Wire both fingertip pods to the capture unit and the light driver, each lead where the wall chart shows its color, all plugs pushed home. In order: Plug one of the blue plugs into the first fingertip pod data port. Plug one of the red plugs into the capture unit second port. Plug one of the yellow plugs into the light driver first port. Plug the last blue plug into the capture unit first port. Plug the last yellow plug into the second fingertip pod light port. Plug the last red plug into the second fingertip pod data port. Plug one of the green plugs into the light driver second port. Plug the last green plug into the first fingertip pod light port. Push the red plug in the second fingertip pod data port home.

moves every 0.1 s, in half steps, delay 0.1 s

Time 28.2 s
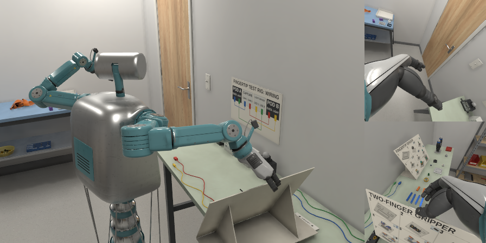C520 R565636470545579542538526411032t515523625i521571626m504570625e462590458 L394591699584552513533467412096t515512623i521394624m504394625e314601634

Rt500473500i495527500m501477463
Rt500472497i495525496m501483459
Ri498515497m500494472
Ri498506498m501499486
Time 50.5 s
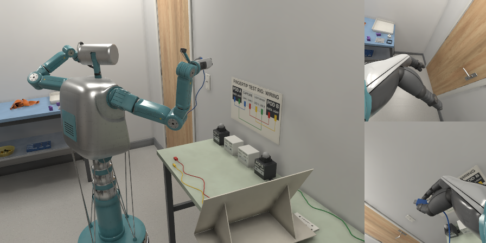C520 R520569641489507599599500511006t517533624i515561625m507546562e485634611 L343591802584552513533467412096t515512623i521394624m504394625e263600737

R485576548486500499500t500514495i503484494e468566490
R483580558486500499500t500513496i502486495e472566510
R482580564486502499500e472562526
R482580566484502500500
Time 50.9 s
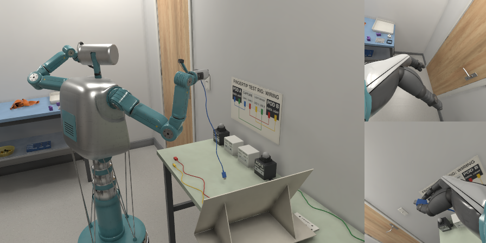C520 R517586653490517598600500510006t517532624i515561625m507546562e478648613 L343591802584552513533467412096t515512623i521394624m504394625e263601737

R482580569483502498500
R482582569483502498500
R482580569484502500500
R482580569484500500500
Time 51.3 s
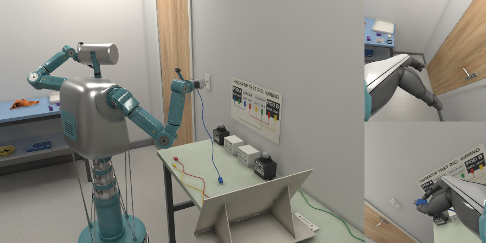C520 R513604668492529596600501508006t517532624i515561625m507546562e470660618 L343591803584552513533467412096t515512623i521394624m504394625e263600737

R481580568486500499500
R481582568486502499500
R482582569484502500500
R482582569484502500500e455536524
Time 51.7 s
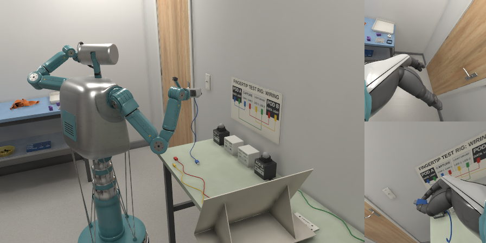C520 R509622683493539592600501507006t517532624i515561625m507546562e460670622 L343591802584552513533467412096t515512623i521394624m504394625e263600737

R482580569485502497500t500515495i502485495
R480580571485502497500t500514496i502487496
R479582569484504500500t500515495i502485495
R481582568484504500500
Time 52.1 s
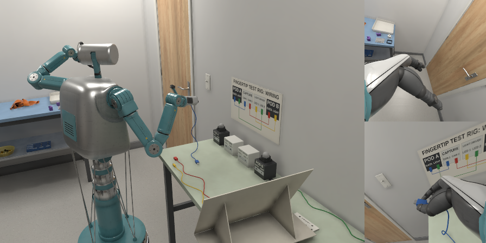C520 R505640698495549587600500505006t516532624i515561625m507546562e450677627 L343591802584552513534467412096t515512623i521394624m504394625e263600737

R482580569486502499500t501518494i503482493
R482580566486502499500t500513496i502487496
R487574557486508499500t501516495i503484494
R496566545487514500500t501520493i503481493e472510520
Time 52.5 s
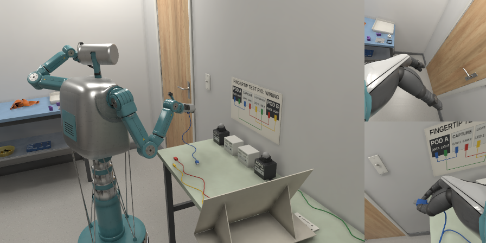C520 R502658712498559581600500502006t516532624i515561625m507546562e442680633 L343591802584552513534467412096t515512623i521394624m504394625e263600737

R506556526491522502500t501516495i503484494e486506509
R518546509493530504500t500513496i502487496e493504504
R523540499495536504500e501500502
R526536497495538504500e505498503
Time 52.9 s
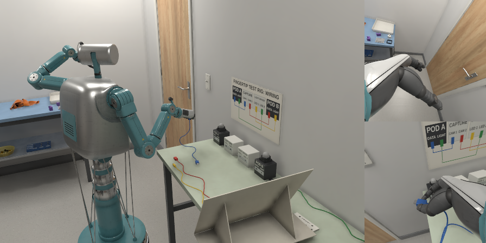C520 R505668715513563576598502481006t516532624i515561625m507546562e440681634 L343591802584552513533467412096t515512623i521394624m504394625e263600737

R527536496494538502500e503498513
R526536497494538502500e510496515
R525538495495538504500e519494513
R527536496497538503500e517494520
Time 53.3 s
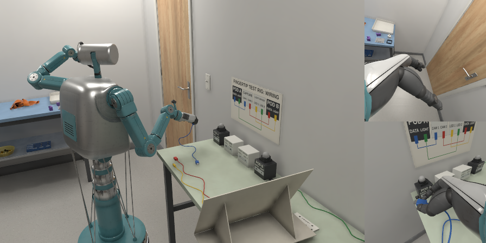C520 R512677713533566567589503454006t516532624i515561625m507546562e442680637 L343591803584552513533467412096t515512623i521394624m504394625e263600737

R527536498494536502500e519492526
R526536500494536502500e527486527
R527536496495538504500e528486531
R527536496495538504500e526484535
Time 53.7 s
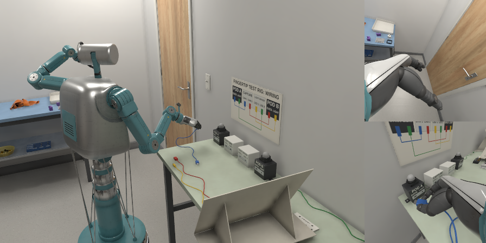C520 R518685712548569554573502431006t516532624i515561625m507546562e447678643 L343591803584552513533467412096t515512623i521394624m504394625e263600737

R527536498495538504500e524482542
R527536498495538504500e515482550
R530536499495536504500
R528536500494534502500t501515495i503485494
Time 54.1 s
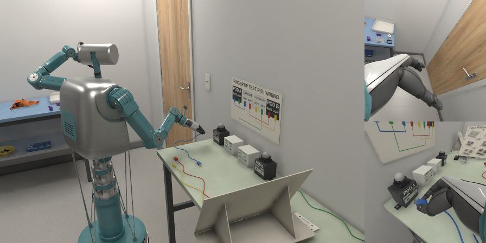C520 R525693711559572536551502414006t516532624i515561625m507546562e451674653 L343591802584552513533467412096t515512623i521394624m504394625e263600737

R529538504496526501500
R531538506498518501500t501518494i503482493
R528532506498510501500t502521492i503479492
R521526506t502524490i504477490
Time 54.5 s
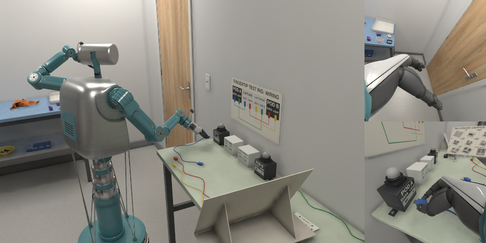C520 R532701712563573525537500407006t516532624i516561625m507546562e453669663 L343591803584552513533467412096t515512623i521394624m504394625e263600737

R512516505t503527489i505474489
R505506503t502525490i505475489
Rt501517494i503482493
Rt500512496i502487496
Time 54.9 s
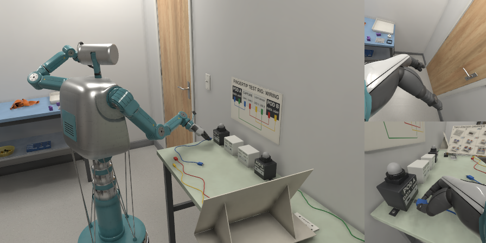C520 R534703712563573525537500407005t517533624i515561625m507546562e454668664 L343591802584552513533467412096t515512623i521394624m504394625e263600737

R500502500
hold
R500500500
R501498502500502500500
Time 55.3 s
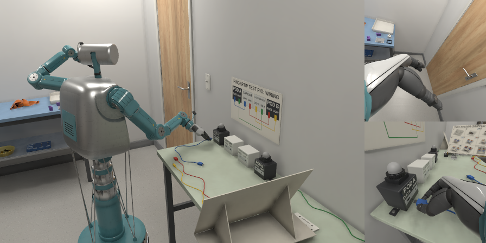C520 R534703712563573525537500407006t517533624i515561625m507546562e454668664 L343591802584552513533467412096t515512623i521394624m504394625e263600737

R507498505501508502500
R512496508500514503500
R513496510500516503500
R513496510498514501500
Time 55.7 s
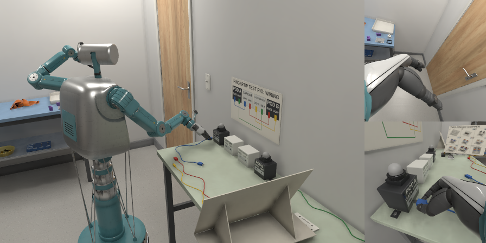C520 R536702714564574520529500404006t517533624i515561625m507546562e456663670 L343591803584552513533467412096t515512623i521394624m504394625e263600737

R511498507498508501500
R508498504
R508498504
R508500504
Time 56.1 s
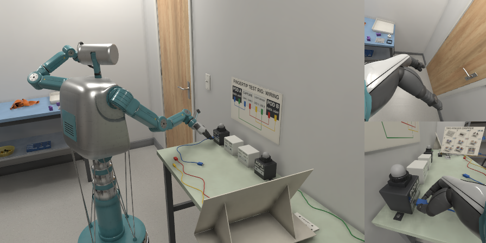C520 R538702715565575517525500403006t517533624i515561625m507546562e457659674 L343591802584552513533467412096t515512623i521394624m504394625e263600737

R505500503
Rt501514496i503484495
Rt501517494i503481493
Rt502520493i504478491
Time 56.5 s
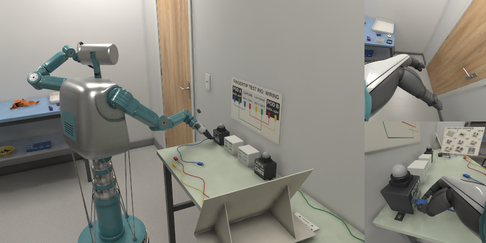C520 R538702715564575517525500403005t516533624i515561625m507546562e458659675 L343591802585552513533467412096t515512623i521394624m504394625e263600737

R504500502t503525490i505474488
R509500505504504502500t503528488i506472486
R513498510508508504500t503529487i506471486
R517498512507506502500
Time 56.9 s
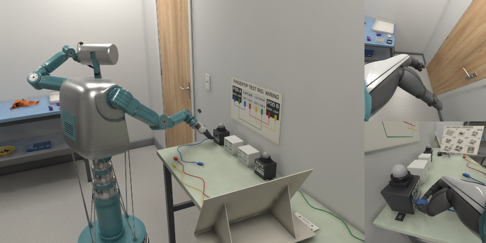C520 R539702715564575516522502402005t515533624i516561625m507546562e458656677 L343591802585552513533467412096t515512623i521394624m504394625e263600737

R520498512
R518500509502500499500
Rt507527489
R504500502e508500494
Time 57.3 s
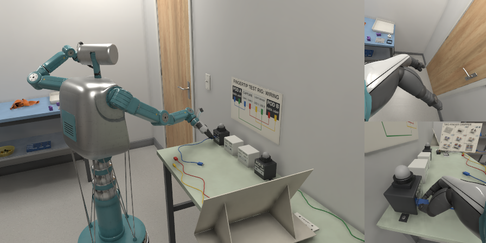C520 R541702716564575516520504402004t513535623i515562625m507546562e460652679 L343591802585552513533467412096t515512623i521394624m504394625e263600737

R499500498e506510485
Re502508490
hold
hold
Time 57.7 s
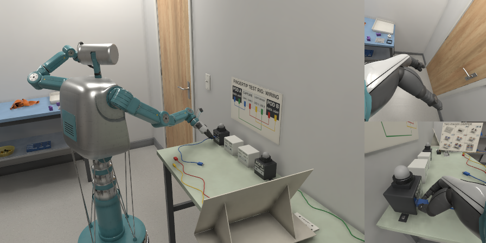C520 R540702716564575517521504402004t514534623i515562625m507546562e460654677 L343591802585552513533467412096t515512623i521394624m504394625e263600737

hold
Rt505521492i504476490
Rt502507498i501492498
R501500502t500499500i499500500
Rt499499500i494502500
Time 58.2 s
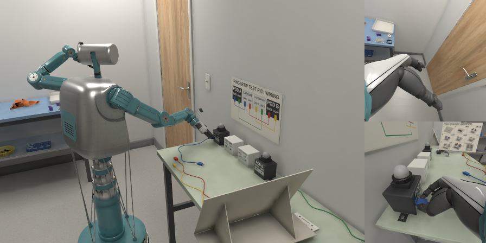C520 R540702716564575517521504402005t515534624i520562626m507546562e460654677 L343591802585552513533467412096t515512623i521394624m504394625e263600737

Rt500498500i498502500
Rt501498500i499502500
Rt501493500i499505499m500499502
Rt501491500i499508499m500498506
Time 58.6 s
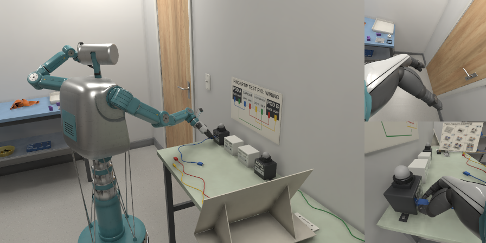C520 R540702716564575517521504402010t514530624i516566626m507545563e460654677 L343591803584552513533467412096t515512623i521394624m504394625e263600737

Ri500506500m500498507
Ri500502500m500498508
R499498498t500498501i500501501m500500506
R492490496m500500504
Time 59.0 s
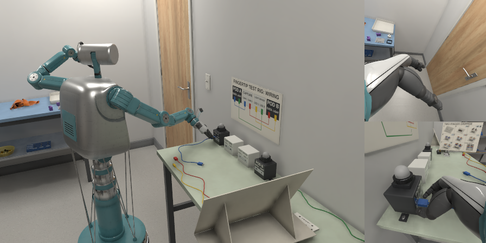C520 R540702716564575517521504402019t515523624i515571625m507543572e460654677 L343591803584552513533467412096t515512623i521394624m504394625e263600737

R484480493m500501503
R476470483500494500500
R467464473502488499500
R464470462503480497500
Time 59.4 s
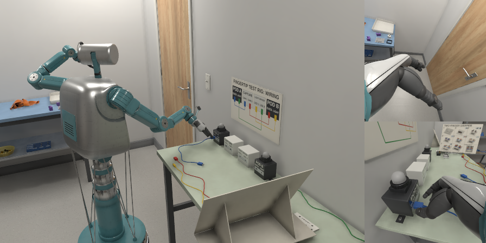C520 R535696713564574520525505403021t514522625i515572626m507544574e458663668 L343591803584552513533467412096t515512623i521394624m504394625e263600737

R463478452505472496500
R465486448505466496500
R467492447505464496500e487538386
R468496449505464496500e488526385
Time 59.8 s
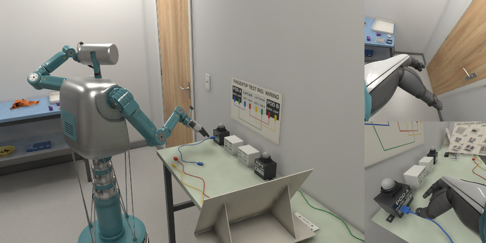C520 R527692703559572537547507412021t514522625i515572626m507544574e454674646 L343591802585552513533467412096t515512623i521394624m504394625e263601737

R469500450505464496500e484516386
R471502452506464495500e481506386
R471504452506464495500e483494385
R471504452505464496500e484482383
